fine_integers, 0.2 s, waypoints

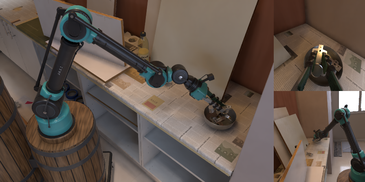R 1014 -89 73, 77 -20 -61, -26 -97 -1, 17. Camera 658 -959 948, -2 75 -66, 100 0 -4
101416,-8858,7316,26963,-3645,13376,1746

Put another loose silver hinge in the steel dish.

101394,-8852,6229,26910,-3607,13283,7
